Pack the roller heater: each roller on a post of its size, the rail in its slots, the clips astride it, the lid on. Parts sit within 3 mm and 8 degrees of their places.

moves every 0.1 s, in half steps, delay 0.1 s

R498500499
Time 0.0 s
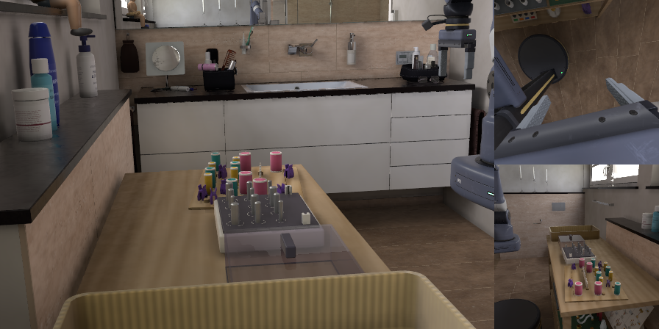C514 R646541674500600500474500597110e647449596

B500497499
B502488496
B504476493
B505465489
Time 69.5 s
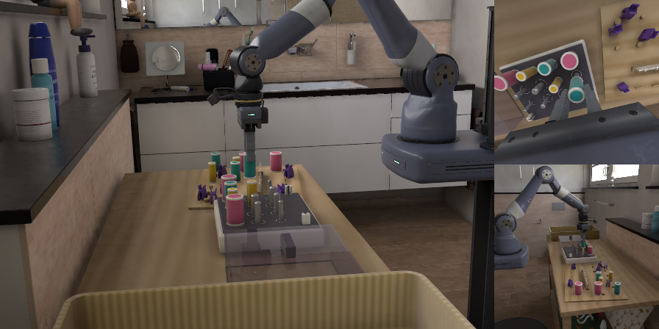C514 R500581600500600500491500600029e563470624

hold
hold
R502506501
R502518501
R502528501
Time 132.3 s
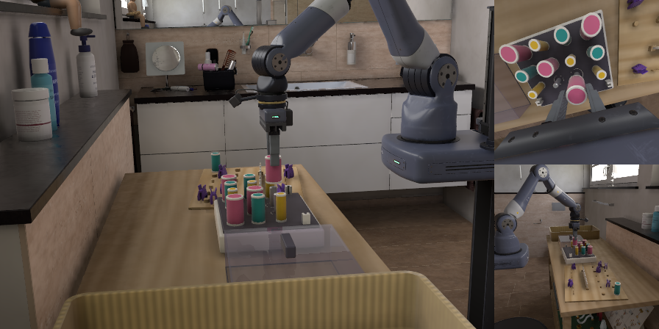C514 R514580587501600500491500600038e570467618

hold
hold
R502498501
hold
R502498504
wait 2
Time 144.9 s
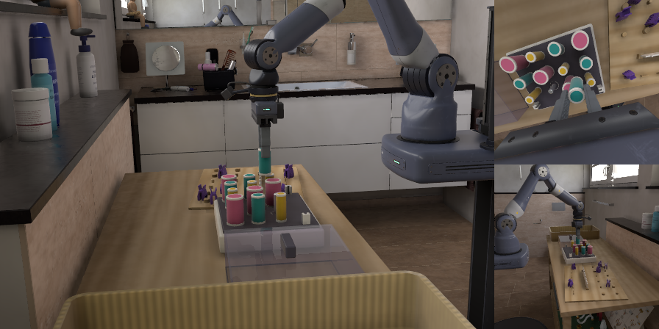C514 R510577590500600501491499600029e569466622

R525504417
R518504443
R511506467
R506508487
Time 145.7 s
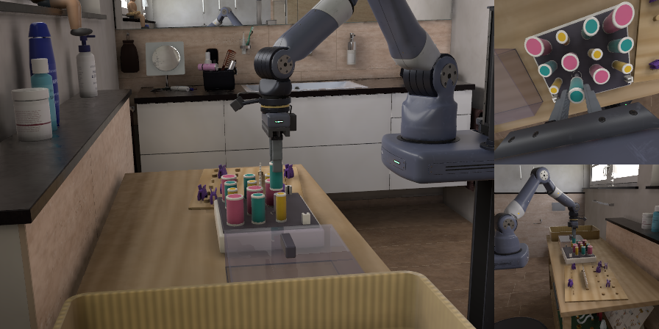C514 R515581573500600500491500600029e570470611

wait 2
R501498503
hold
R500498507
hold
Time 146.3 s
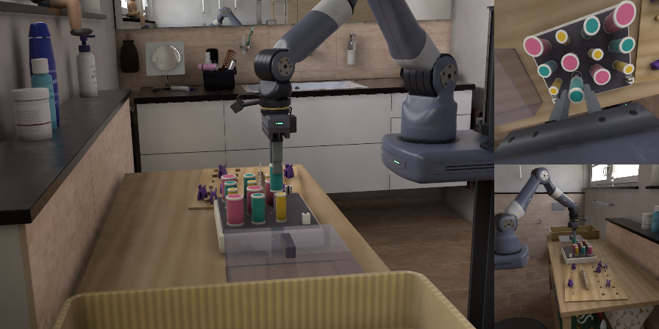C514 R515581573500600500491500600029e570470611

hold
hold
R502512501
R503526499
R503542499
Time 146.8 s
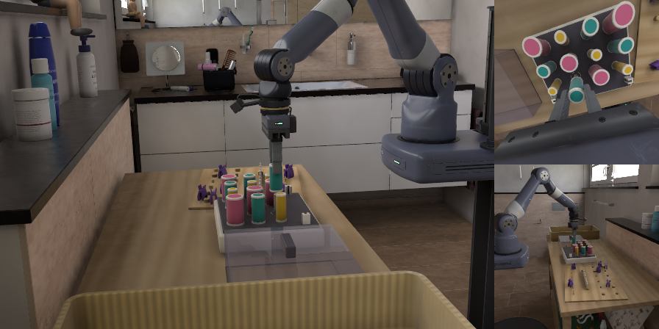C514 R515582573500600500491500600029e569471611

R501552503
R501550503
R501534503
R501516503
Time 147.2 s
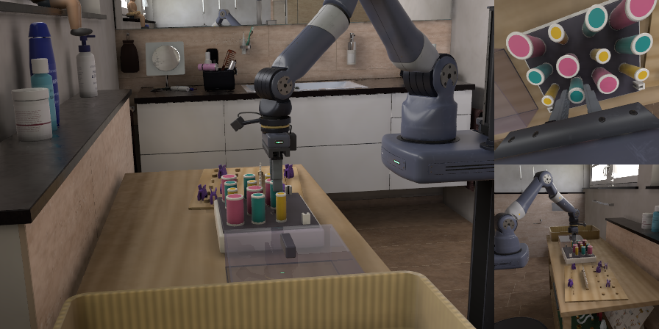C514 R515593573500600501491499600029e565476608

R501504503
hold
hold
R501498503
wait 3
R501498503500500500510
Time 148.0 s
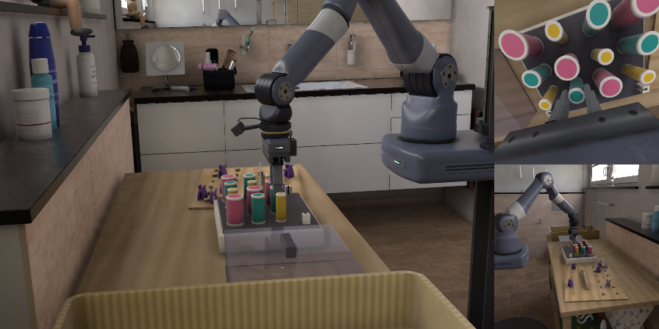C514 R515595573500600500491500600029e565477608

R501498503500500500509
hold
R502498501
hold
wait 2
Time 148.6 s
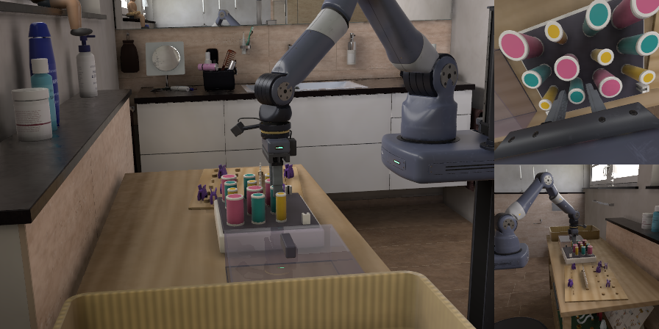C514 R514595573500600501491500600038e565477608

hold
hold
R502498501
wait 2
R503482502
R502460504500498500500
R502438513500488500500
R499428528500476500484
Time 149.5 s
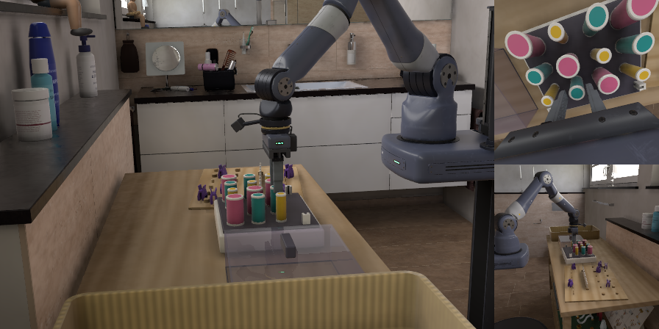C514 R515591573500600501490499600038e566475608

R497446562500470500500
R495470593500466500500
R495490605500466500500
R494496606500466500500
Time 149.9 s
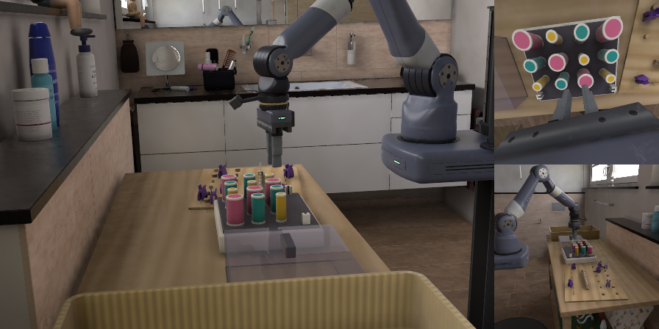C514 R514580585500600500470500595022e570467617

R493498608500466500500
R494498606500466500500
R494498606502466501500
R495498607502466501500
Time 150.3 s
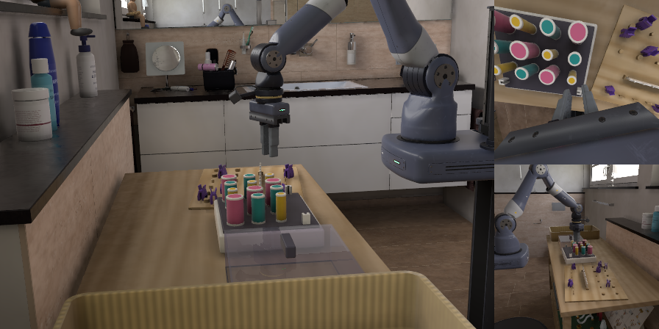C514 R512579608500600499447500585022e571463629

R495498607501466498500
R494498606501464498500
R495502605502464501500
R493504604502466501500
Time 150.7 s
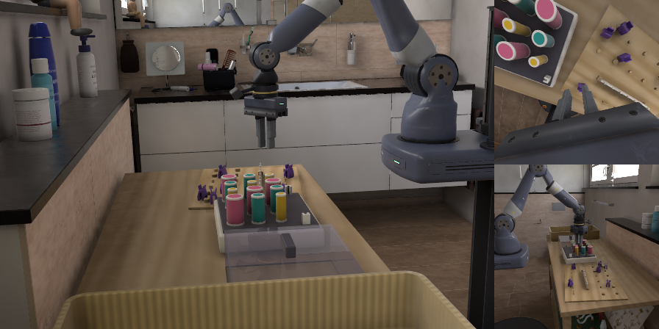C514 R510579631500600500427501568022e571461639

R494506606502466501500
R492512605500466500500
R495518605500464500500
R495526600503466499500
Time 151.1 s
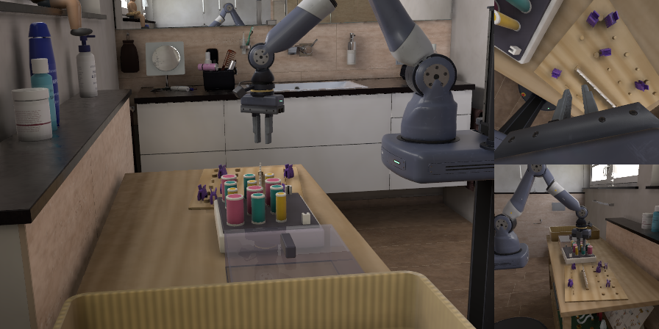C514 R509581653500600500412500547022e569462650

R494538595503466499500
R493550587502466501500
R497562566500468500500
R498566546500472500500
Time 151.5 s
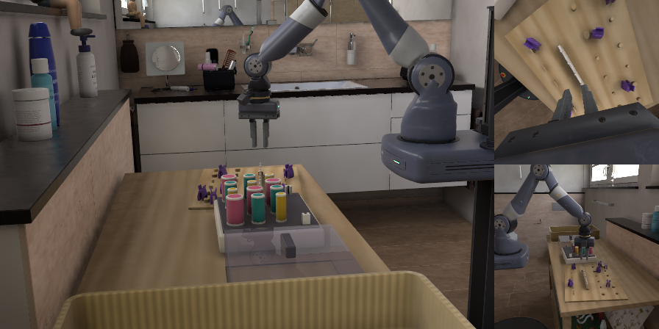C514 R507589674500600500403500523022e563468661

R499554525502480501500
R499534509502488501500
R502522501502492501500
R503514499500494500500
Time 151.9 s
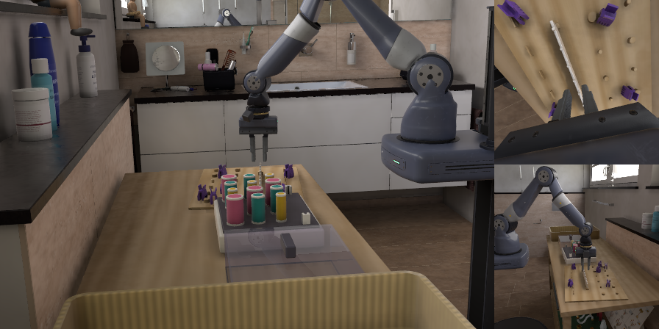C514 R507601681500600500400500508022e557475666

R503510499500496500500
R502510501500496500500
hold
hold
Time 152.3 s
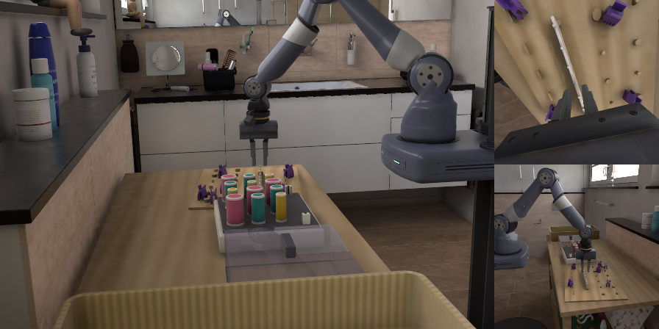C514 R507604681500600500400500503022e555477666

hold
hold
R501500498
hold
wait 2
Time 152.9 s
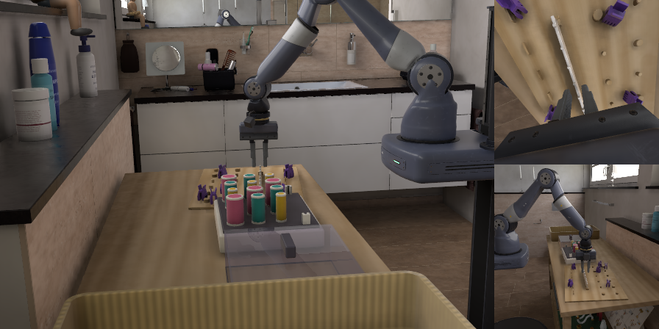C514 R507604680500600500400500503022e555477666

R502500501
R502504504
R504508505
R505508508
R504508505
R502510504
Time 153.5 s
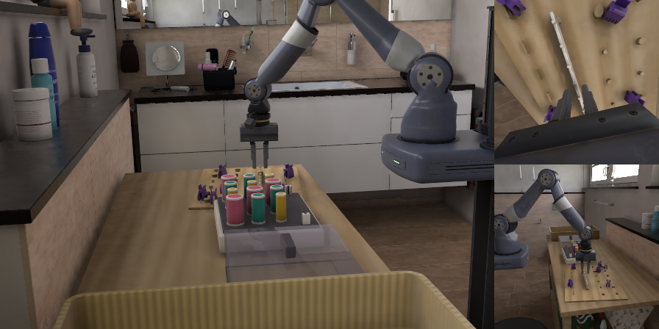C514 R507606681500600500400500503022e555478667

R502510501
R502510501
R501510498
R501510498
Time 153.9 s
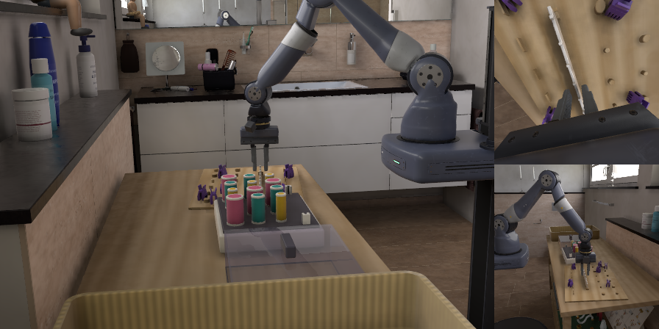C514 R507608682500600500400500503022e553480668

R500510500
R502510501
R502510501
R503510499
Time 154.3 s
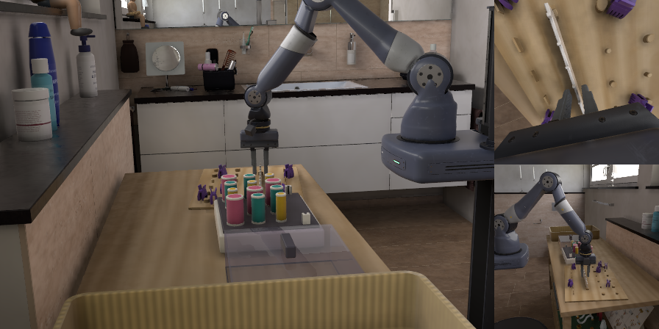C514 R507611682500600500400500503022e552481668

R500510500
R500510500
R502508501
hold
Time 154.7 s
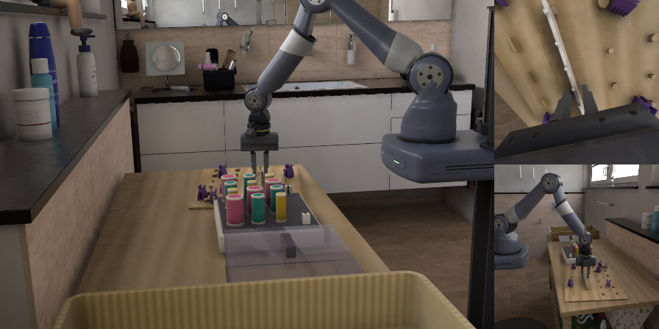C514 R507613682500600500400500503022e551483668

hold
R501498498499500502478
hold
hold
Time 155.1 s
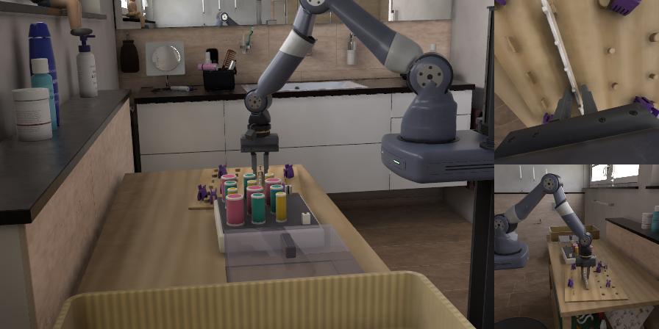C514 R507614682500600500400500503016e551483669

hold
hold
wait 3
R503478499
R502454497
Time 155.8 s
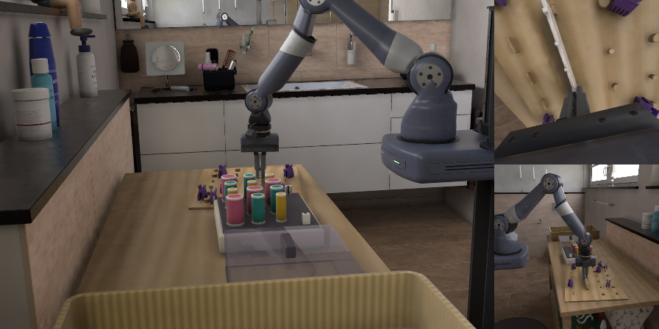C514 R507614682500600500400500503004e551483669

R505430484
R508414467500498500500
R513416445498496499500
R517428422498496499500
